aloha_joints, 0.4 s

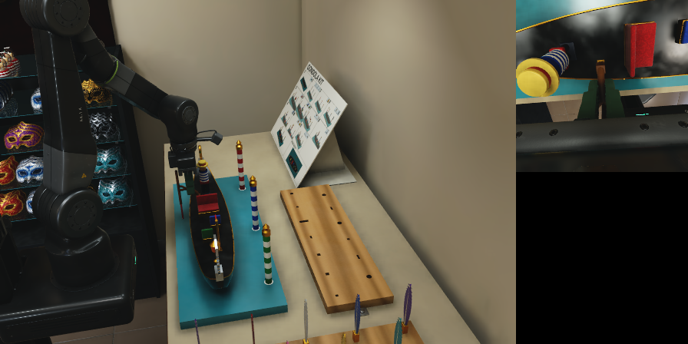R joints -41 18 116 0 45 41, 339 154 112, 1 0 -100, -1 -100 0, 8. Torso joints 477. Base. Camera 353 -1007 805, 13 86 -50, 98 -18 -5
[-0.710, 0.316, 2.024, -0.002, 0.794, 0.721, 0.07, 0.477, 0.000, 0.000, 0.000]

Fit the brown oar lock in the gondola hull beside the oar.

[-0.709, 0.341, 2.032, 0.005, 0.765, 0.715, 0.00, 0.477, 0.000, 0.000, 0.000]
